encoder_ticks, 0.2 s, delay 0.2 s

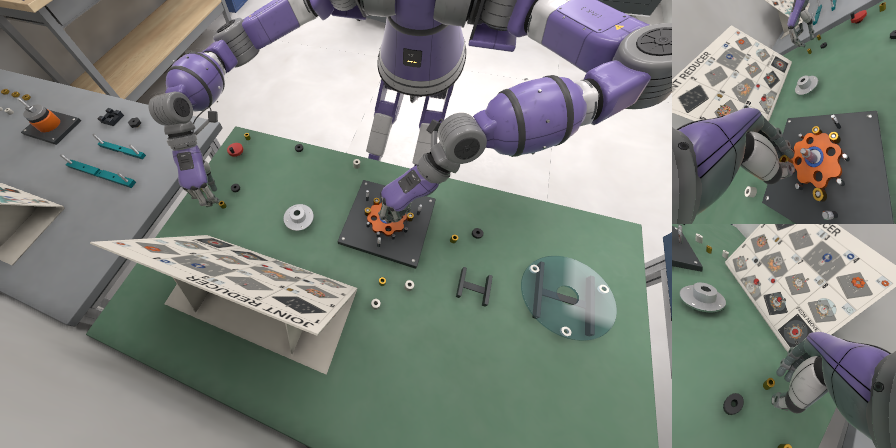R joints 75 59 -40 75 83 -63 -28, 585 -385 51, 0 0 -100, 87 50 0, 25, tips 15 27 125, 24 67 125, 6 67 126, -10 40 65. L joints 126 48 -111 113 73 -42 21, 510 94 85, 4 7 -100, -65 76 2, 6, tips 16 -36 124, 24 -55 126, 6 -58 125, -10 -43 56. Torso joints 418. Base. Camera 876 135 696, -42 -24 -88, -36 93 -8
2897,2720,1598,2902,2996,1336,1734,25,15,27,125,24,67,125,6,67,126,-10,40,65,3486,2597,790,3332,2884,1570,2292,6,16,-36,124,24,-55,126,6,-58,125,-10,-43,56,418,0,0,2048

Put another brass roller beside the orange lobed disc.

2895,2720,1598,2902,2997,1337,1734,25,15,26,125,23,66,125,6,67,126,-10,40,66,3448,2492,788,3227,2855,1593,2315,0,17,-52,118,22,-47,123,6,-49,121,-10,-43,56,419,0,0,2048
